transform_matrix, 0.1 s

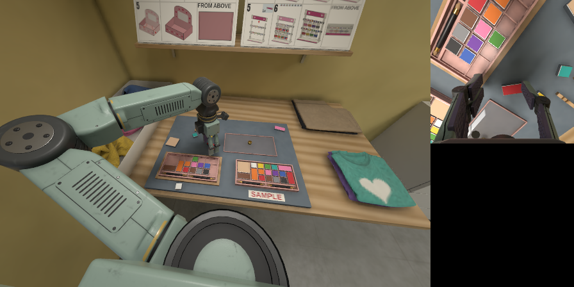R 624 86 870, -1 -1 -100, 80 60 -1, 66. Base. Camera 233 10 1344, 64 8 -76, 13 -99 0
matrix: -0.598 0.801 -0.006 0.624 0.801 0.598 -0.011 0.086 -0.005 -0.011 -1.000 0.870; gripper: 0.066
base: 0.000 0.000 0.000

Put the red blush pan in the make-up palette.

matrix: -0.698 0.717 0.004 0.647 0.717 0.698 -0.010 0.086 -0.010 -0.004 -1.000 0.867
